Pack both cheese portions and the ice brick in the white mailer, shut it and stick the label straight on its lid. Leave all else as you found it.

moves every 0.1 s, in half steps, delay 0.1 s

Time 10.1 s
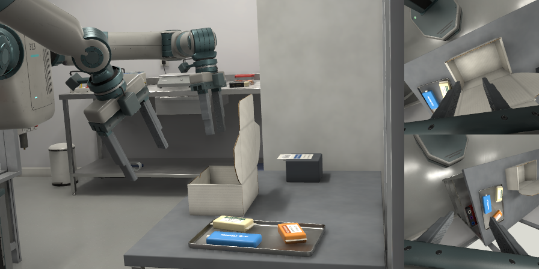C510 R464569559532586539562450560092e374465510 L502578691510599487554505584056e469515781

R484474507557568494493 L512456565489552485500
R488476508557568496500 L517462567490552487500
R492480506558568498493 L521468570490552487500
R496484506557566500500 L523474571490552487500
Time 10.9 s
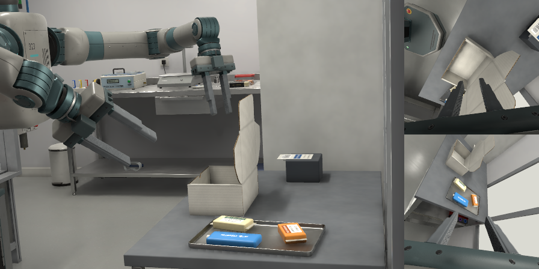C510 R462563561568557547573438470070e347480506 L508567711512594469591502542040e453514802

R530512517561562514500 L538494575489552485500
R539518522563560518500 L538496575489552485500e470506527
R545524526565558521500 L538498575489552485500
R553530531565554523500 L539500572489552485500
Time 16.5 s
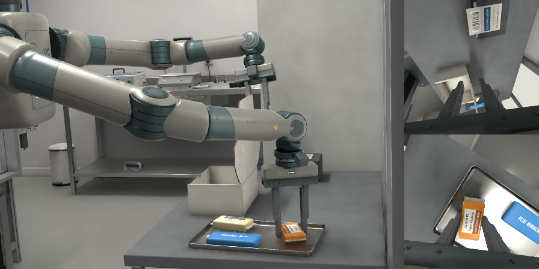C510 R543631610500600500400500493051e464546581 L538577740501587451595484473040e456522798

hold
R497498497500500500494
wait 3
R496464500e506478493
R491430500500502500500
R470404507499514498500
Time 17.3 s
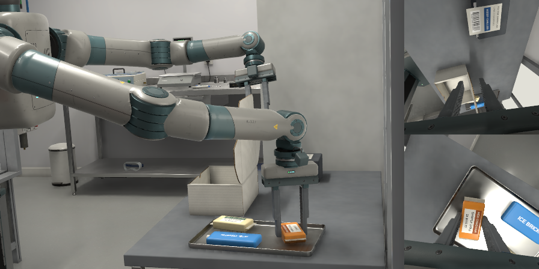C510 R543629610500600500400500493051e465546581 L539577740500587451595484473040e456522798

R443400515500526500500
R415412521502540499500
R400422526502548499500
R389432526503552501500
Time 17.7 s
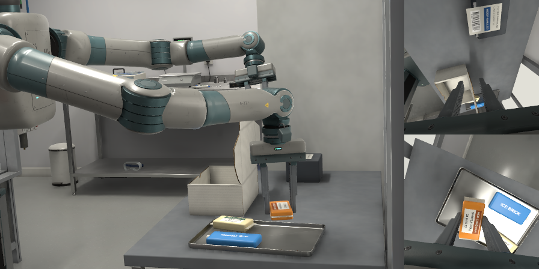C510 R534614612501600499400501510051e461541566 L538577740500587451595484473040e456523798

R383440529501554502500
R378450527502554504500
R376458528501556502500e470508454
R382468530501556502500
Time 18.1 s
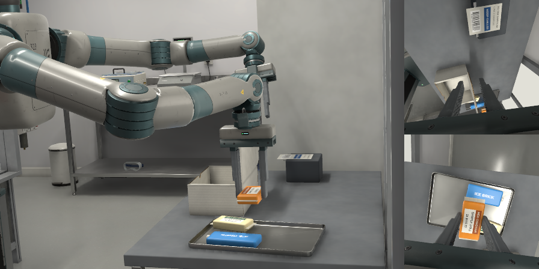C510 R518606616502600499406502534051e457542558 L538577740500587451595484473040e456523798

R389476537501556502500
R400484554502556504500
R410488572502556504500
R419490598501554502500e521524550
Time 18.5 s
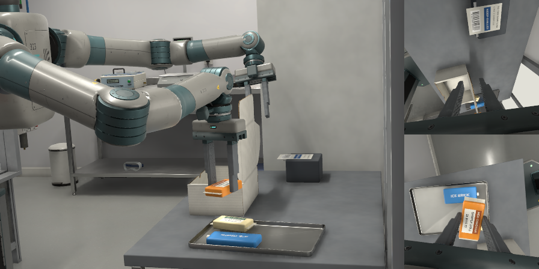C510 R501602624501600500422501563051e453545554 L538577740501587451595484473040e456523798

R428494616501554502500e535508568
R442496628501554502500e544502583
R455496628501554502500e545502594
R472498627501554502500e549488598
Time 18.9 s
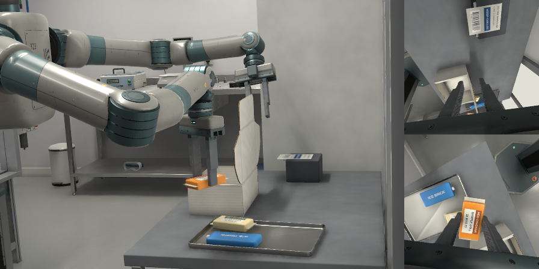C510 R491602642500600499443501582051e459546565 L538577740501587451595484473040e456522798

R487498627502554499500e547490608
R504500630502556499500e543494619
R517502635502556499500e535506631
R534502638502556499500e531504642
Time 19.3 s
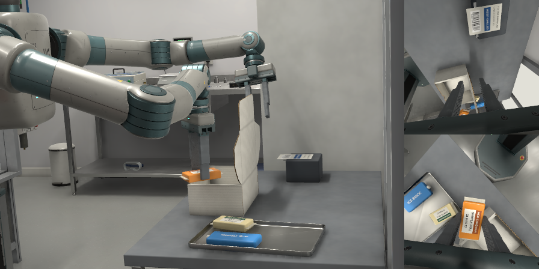C510 R490602659500600499466501594051e464545577 L538577740501587451595484473040e456523798

R548504639501554497500
R558504636501554497500
R563504634501554497500
R564504627501552497500 L497496497
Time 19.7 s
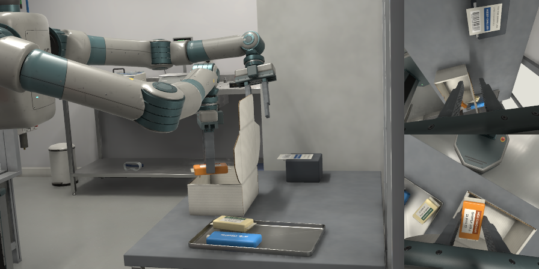C510 R499604683499600499498501600051e469545605 L539577740501587451595484473040e456522798

R561504620501550497500
R550502600501542497500
R538500579501532497500
R524500548501520497500
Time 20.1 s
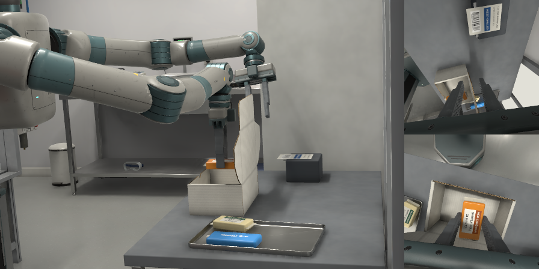C510 R506604699499600499520502598051e468543622 L538577740501587451595484473040e456522798

R513498525
R505498506
hold
hold
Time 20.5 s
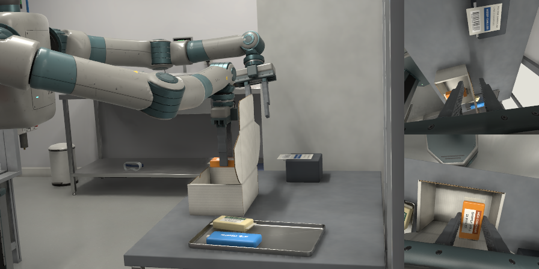C510 R509605704500600499527501596051e467542630 L538577740501587451595484473040e456522798

hold
R497522499
R497550499
R498582496502500499500e486534508
R499598498
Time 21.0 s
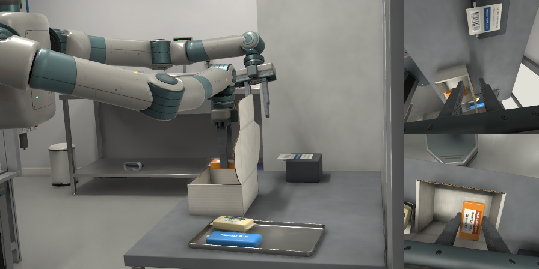C510 R509607704499600499527501596051e467543630 L538577740501587451595484473040e456522798

R498600496
R498592496
R498574496
R499558498
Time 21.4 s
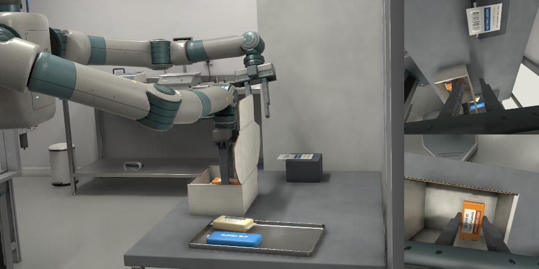C510 R509623704499600500527500596051e464550631 L538577740501587451595484473040e456522798

R497538499
R497524499502500499513
hold
hold
